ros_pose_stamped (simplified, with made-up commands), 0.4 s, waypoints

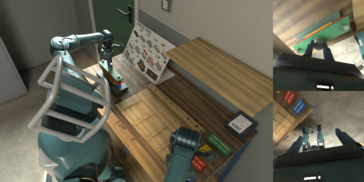R 375 -181 337, 0 0 -100, 0 -100 0, 110. L 183 666 162, 0 1 -100, -24 -97 -1, 31. Base. Camera 194 -481 1055, 10 70 -71, 99 -14 0
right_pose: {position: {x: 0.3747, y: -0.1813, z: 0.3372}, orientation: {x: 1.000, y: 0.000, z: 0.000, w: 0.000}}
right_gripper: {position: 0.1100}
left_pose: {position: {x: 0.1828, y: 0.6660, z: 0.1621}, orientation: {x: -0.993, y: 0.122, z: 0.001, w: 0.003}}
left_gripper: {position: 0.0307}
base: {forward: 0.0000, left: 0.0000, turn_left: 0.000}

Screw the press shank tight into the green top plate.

right_pose: {position: {x: 0.3747, y: -0.1814, z: 0.3369}, orientation: {x: 1.000, y: 0.000, z: 0.000, w: 0.000}}
left_pose: {position: {x: 0.1831, y: 0.6662, z: 0.1620}, orientation: {x: -0.835, y: 0.550, z: -0.001, w: 0.001}}
left_gripper: {position: 0.0197}
base: {forward: -0.0001, left: 0.0002, turn_left: 0.000}
